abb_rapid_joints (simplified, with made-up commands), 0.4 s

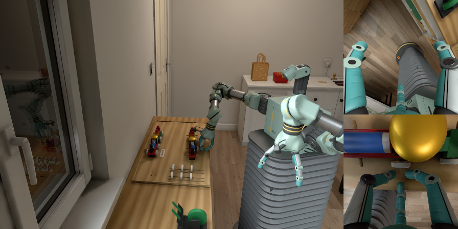R joints 96 69 -116 134 -144 87 3, 390 -335 811, 24 -8 -97, -73 -67 -12, 24, tips 0 -20 146, 18 10 146, -17 10 146. L joints 148 66 -117 105 -116 142 -48, 364 399 1131, 0 0 -100, 85 -52 0, 142, tips 0 82 147, 71 -41 147, -71 -41 147. Torso joints 294. Base. Camera 965 1107 1697, -23 -89 -39, -97 25 0
T_ROB_R: MoveAbsJ [96.2,68.9,-115.8,134.1,-143.7,87.4,3.4], v10, fine, tool0;
T_ROB_R: g_MoveTo 24.0;
T_ROB_R: Set_thumb [0.0,-20.0,146.2];
T_ROB_R: Set_index [17.7,10.0,145.9];
T_ROB_R: Set_middle [-17.1,9.7,145.9];
T_ROB_L: MoveAbsJ [148.3,65.7,-117.3,104.8,-116.4,141.8,-48.1], v10, fine, tool0;
T_ROB_L: g_MoveTo 142.1;
T_ROB_L: Set_thumb [0.0,82.0,146.6];
T_ROB_L: Set_index [71.1,-41.1,146.5];
T_ROB_L: Set_middle [-71.1,-41.0,146.5];
Set_torso [294.3];
Set_base [0.0,0.0,0.0];

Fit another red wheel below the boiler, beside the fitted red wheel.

T_ROB_R: MoveAbsJ [96.3,68.4,-115.2,132.2,-142.9,86.9,2.7], v30, fine, tool0;
T_ROB_R: g_MoveTo 22.6;
T_ROB_R: Set_thumb [0.0,-20.2,146.7];
T_ROB_R: Set_index [17.2,9.8,146.8];
T_ROB_R: Set_middle [-17.6,10.5,146.9];
Set_base [-0.1,0.0,0.0];
